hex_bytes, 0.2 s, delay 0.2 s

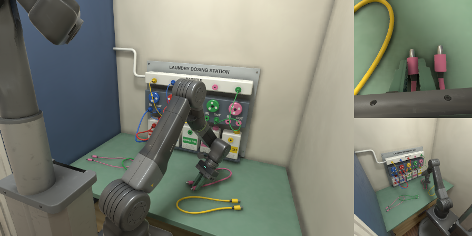R 120 646 795, -51 81 -28, -47 0 88, 16. Base. Camera 663, 1 35 94, 100 -4 0

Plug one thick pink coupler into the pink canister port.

8EC78279C800800800FFD800800800
